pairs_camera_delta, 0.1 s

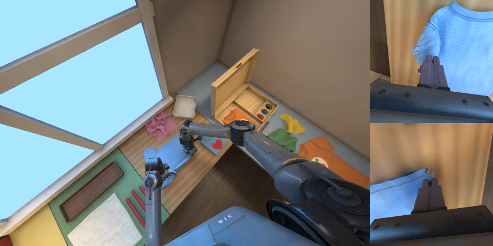R 52 218 893, 20 57 80, 67 52 -53, 5. L -114 328 783, 19 57 80, -67 -52 53, 2. Base. Head -25 67. Camera 951, 0 -40 -92

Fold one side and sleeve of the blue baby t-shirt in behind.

R: position x=-3 y=-3 z=+1 rotation rx=-1.0 ry=+1.4 rz=-0.6 grip=+2 | L: position x=-12 y=-9 z=+7 rotation rx=-1.5 ry=+0.9 rz=-0.4 grip=-1 | base forward=+0 left=+0 turn_left=+0.0
